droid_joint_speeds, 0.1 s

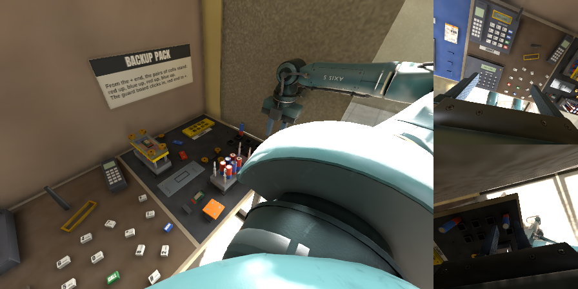R joints 67 121 -74 111 -80 82 -94, 210 -573 92, 0 0 -100, -99 10 0, 32. L joints 126 25 -103 82 -58 97 -124, 467 105 283, 0 0 -100, 0 -100 0, 110. Torso joints 261. Base. Head -53 39. Camera 81 -68 438, 47 -62 -63, -80 -61 0

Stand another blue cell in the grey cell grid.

[-0.05, -0.06, -0.25, 0.02, -0.10, -0.28, 0.03, 0.71, 0.00, -0.01, 0.00, -0.01, 0.00, 0.00, 0.00, 0.00, 0.000, 0.000, 0.000, 0.00, 0.00, 0.00]
